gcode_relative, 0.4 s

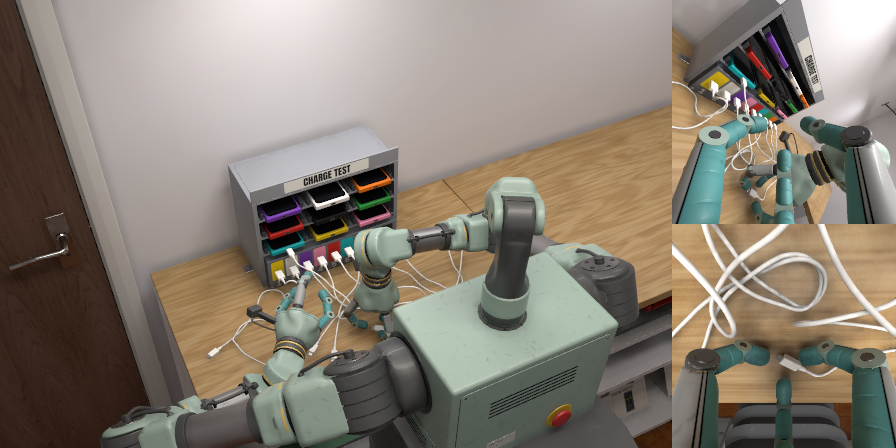R 417 3 9, 1 0 -100, -51 -86 -1, 36, tips 0 -25 133, 22 13 132, -23 13 133. L 444 141 170, 82 -58 -1, 0 -1 100, 44, tips 0 30 147, 26 -15 146, -26 -15 146. Base. Camera -544 495 1253, 69 -30 -66, -42 -91 -3

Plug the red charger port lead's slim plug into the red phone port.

T1 G91 G1 X0.4 Y0.0 Z-5.1 A0.0 B0.0 C0.0 S22.9
T1 M100 (thumb) 0.0 2.5 0.0
T1 M100 (index) -4.3 -2.2 0.0
T1 M100 (middle) 5.4 -2.1 0.0
T2 G91 G1 X0.0 Y0.0 Z0.0 A0.0 B0.0 C0.0 S43.5
